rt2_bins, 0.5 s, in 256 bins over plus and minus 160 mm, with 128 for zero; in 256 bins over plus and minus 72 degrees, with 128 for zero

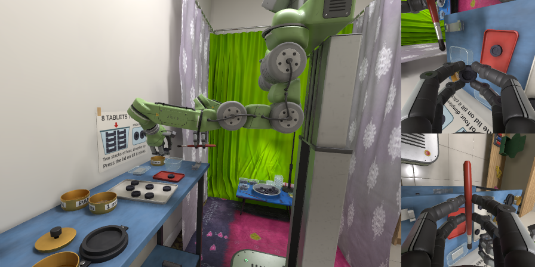R 392 57 155, -15 59 -80, -8 79 60, 6, tips 18 -10 146, 18 12 146, -18 12 146, -18 -10 146. L 532 140 136, 0 -70 -71, 0 71 -70, 9, tips 18 12 146, 18 -13 146, -18 -12 146, -18 11 146. Base. Camera 155 894 338, 27 -95 -15, -96 -27 3

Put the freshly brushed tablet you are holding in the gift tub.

0 146 81 101 105 109 194 255 128 128 128 128 128 128 128 128 128 128 128 128 128 128 128 128 128 128 255 128 128 128 128 129 128 128 129 127 128 128 128 128 128 128
